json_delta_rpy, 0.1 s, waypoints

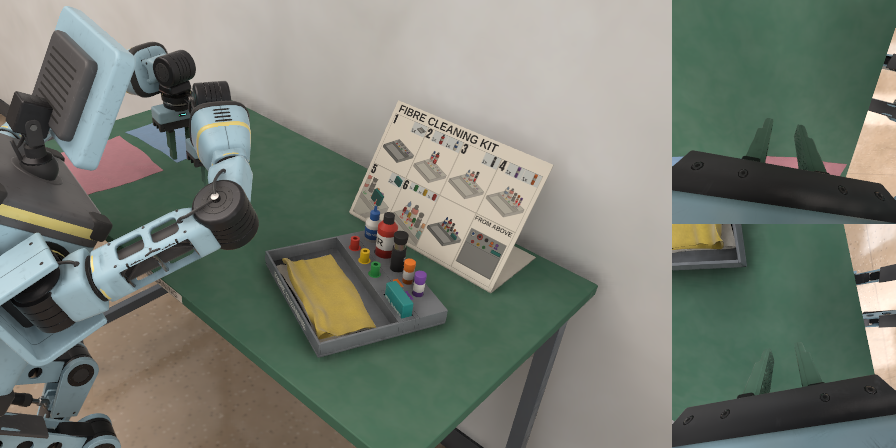R 500 -71 145, 1 0 -100, -100 1 -1, 30. L 500 113 145, 0 0 -100, -100 0 0, 31. Base. Camera -51 -1245 920, 50 66 -56, 82 -57 6

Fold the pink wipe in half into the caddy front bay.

{"right": {"position": {"x": -0.1, "y": 0.3, "z": -0.1}}, "left": {"position": {"x": -0.5, "y": 0.5, "z": -0.3}, "rotation": {"roll": 0.0, "pitch": -0.2, "yaw": 0.0}}, "base": {"forward": -16.1, "left": 52.1, "turn_left": 2.1}}
